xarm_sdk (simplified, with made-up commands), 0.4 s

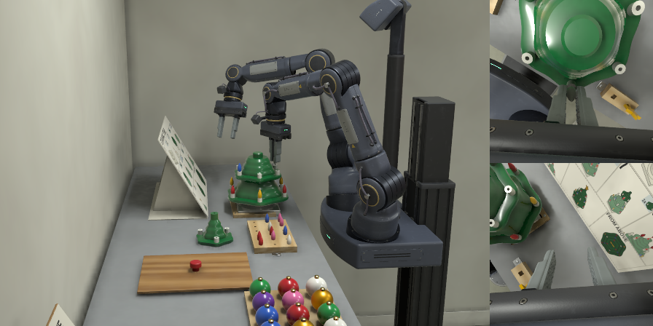R 485 -291 1064, 20 36 -91, 87 -50 0, 42. L 330 -115 1017, 0 0 -100, 50 -87 0, 12. Base. Camera 605 1850 1524, -8 -96 -26, -100 9 0
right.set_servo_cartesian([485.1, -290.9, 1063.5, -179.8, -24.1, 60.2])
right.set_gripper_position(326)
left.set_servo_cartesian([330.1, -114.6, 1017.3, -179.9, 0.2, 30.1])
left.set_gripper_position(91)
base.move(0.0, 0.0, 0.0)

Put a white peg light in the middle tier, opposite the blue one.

left.set_servo_cartesian([330.1, -114.6, 1013.7, -180.1, -0.2, 30.1])
left.set_gripper_position(60)
